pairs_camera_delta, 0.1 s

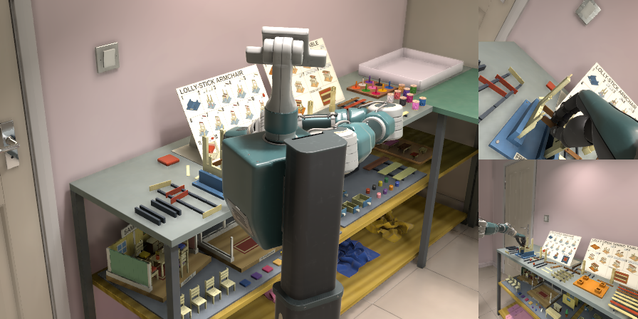R -24 -4 2149, -17 75 64, -73 -53 43, 0, tips 14 42 124, 23 54 125, 6 53 125, -10 42 56, -22 42 51. Base. Camera 1037, 1 -90 -43

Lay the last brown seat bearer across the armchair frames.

position x=-5 y=+8 z=+7 rotation rx=+0.0 ry=+0.0 rz=+0.1 thumb thumb_x=+1 thumb_y=+16 thumb_z=-6 index index_x=-1 index_y=-7 index_z=-3 middle middle_x=-1 middle_y=-9 middle_z=-5 ring ring_x=+0 ring_y=+1 ring_z=-1 little little_x=+1 little_y=-1 little_z=+1
